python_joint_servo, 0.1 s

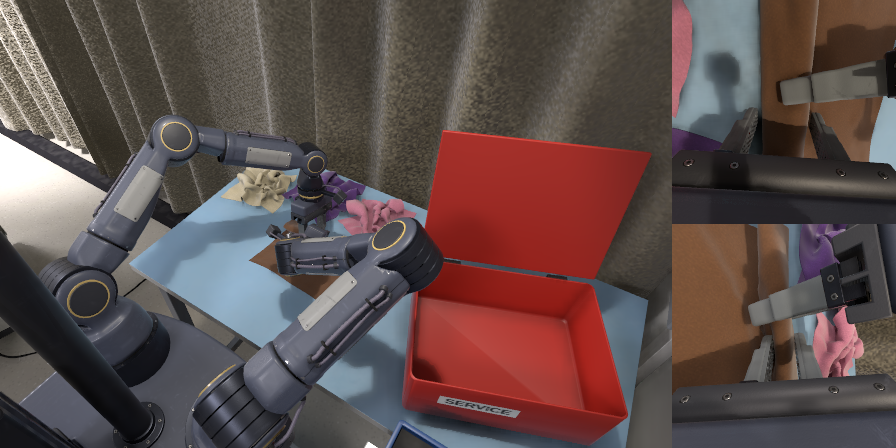R joints 10 58 38 117 -140 53 34, 532 -17 33, 73 20 -65, 67 -7 74, 23. L joints -4 66 24 62 -30 74 -62, 548 19 22, -23 -15 -96, -97 10 21, 58. Torso joints 516. Base. Camera -66 -451 868, 59 38 -72, 54 -84 0
right.servo_j([0.179, 1.018, 0.663, 2.050, -2.445, 0.923, 0.598])
right.gripper.move(0.023)
left.servo_j([-0.062, 1.147, 0.425, 1.087, -0.523, 1.287, -1.080])
left.gripper.move(0.058)
torso.move(0.516)
base.move(0.000, 0.000, 0.000)

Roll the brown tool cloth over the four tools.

left.servo_j([-0.062, 1.146, 0.425, 1.090, -0.523, 1.287, -1.079])
left.gripper.move(0.055)
